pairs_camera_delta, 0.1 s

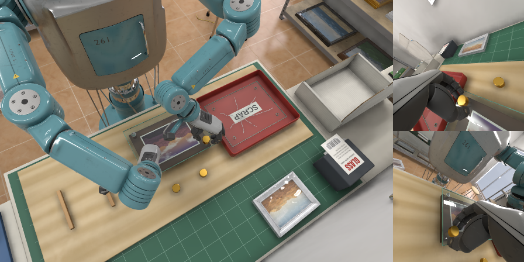R -131 106 725, -6 44 89, 11 -89 45, 28, tips 15 25 124, 24 68 125, 7 68 125. L 30 23 778, -6 44 89, -100 -6 -4, 30, tips 15 -24 124, 23 -70 125, 6 -68 125. Base. Camera 768, 6 -45 -89

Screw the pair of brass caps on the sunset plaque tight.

R: position x=+0 y=+0 z=+0 grip=-7 thumb thumb_x=+0 thumb_y=+4 thumb_z=+0 index index_x=-1 index_y=-5 index_z=+0 middle middle_x=+0 middle_y=-4 middle_z=+0 | L: grip=-6 thumb thumb_x=+0 thumb_y=-2 thumb_z=+0 index index_x=+0 index_y=+4 index_z=+0 middle middle_x=+0 middle_y=+5 middle_z=+0 | base forward=+0 left=+0 turn_left=+0.0
